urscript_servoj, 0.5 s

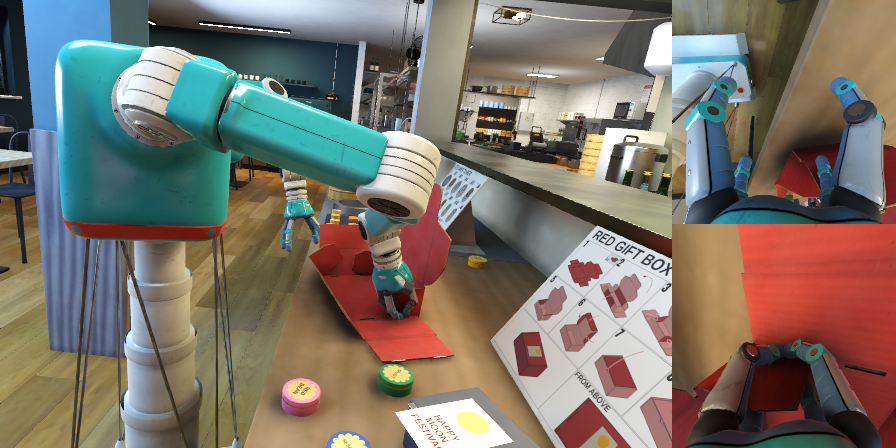R joints 72 37 -95 95 51 -61 -47, 496 -143 774, 37 0 -93, -65 72 -26, 1, tips 0 -7 121, 7 0 121, 0 7 122, -7 0 122. L joints 84 65 -117 125 56 -35 -44, 356 228 808, 15 -26 -95, 72 69 -7, 124, tips 0 69 123, 69 0 123, 0 -69 123, -68 0 123. Torso joints 449. Base. Camera 87 -877 1180, 30 92 -26, 95 -29 10
servoj([1.2616, 0.6514, -1.6560, 1.6517, 0.8960, -1.0577, -0.8202]) # right
rq_move(254) # right
set_thumb([0.000, -0.007, 0.121]) # right
set_index([0.007, 0.000, 0.121]) # right
set_middle([0.000, 0.007, 0.122]) # right
set_ring([-0.007, 0.000, 0.122]) # right
servoj([1.4599, 1.1289, -2.0422, 2.1833, 0.9720, -0.6039, -0.7618]) # left
rq_move(4) # left
set_thumb([0.000, 0.069, 0.123]) # left
set_index([0.069, 0.000, 0.123]) # left
set_middle([0.000, -0.069, 0.123]) # left
set_ring([-0.068, 0.000, 0.123]) # left
set_torso([0.449])
set_base([0.000, 0.000, 0.0000])

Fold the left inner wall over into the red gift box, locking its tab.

servoj([1.2406, 0.6306, -1.6683, 1.6095, 0.9027, -1.0361, -0.8371]) # right
rq_move(255) # right
set_thumb([0.000, 0.007, 0.112]) # right
set_index([-0.015, 0.000, 0.107]) # right
set_middle([0.000, -0.016, 0.107]) # right
set_ring([0.016, 0.000, 0.107]) # right
servoj([1.2355, 1.0920, -1.8228, 2.3281, 0.4508, -0.8066, -0.3992]) # left
rq_move(3) # left
set_middle([0.000, -0.068, 0.123]) # left
set_torso([0.448])
set_base([0.000, 0.000, 0.0001])
